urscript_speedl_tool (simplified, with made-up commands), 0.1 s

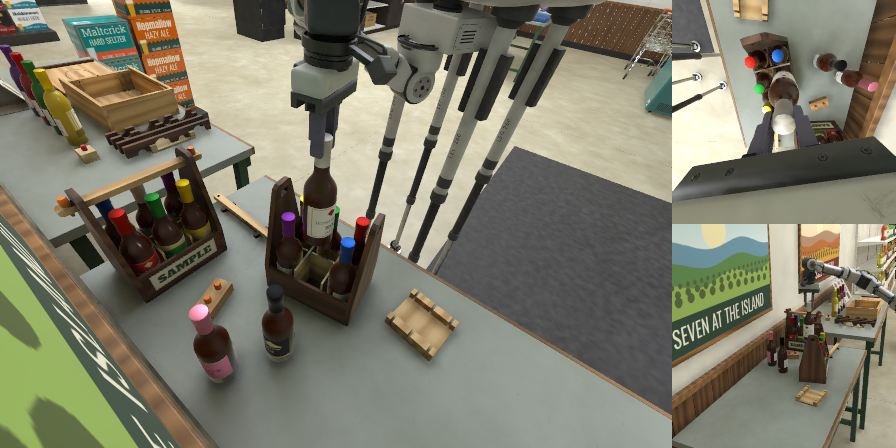R 0 241 430, 0 100 0, -45 0 -89, 27. Base. Camera 667, 6 69 72, 100 -9 0

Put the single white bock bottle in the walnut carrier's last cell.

speedl(in_tool([0.001, 0.003, 0.111, 0.00, 0.00, 0.00]), a=5)
rq_move(254)
set_base([0.000, 0.000, 0.00])
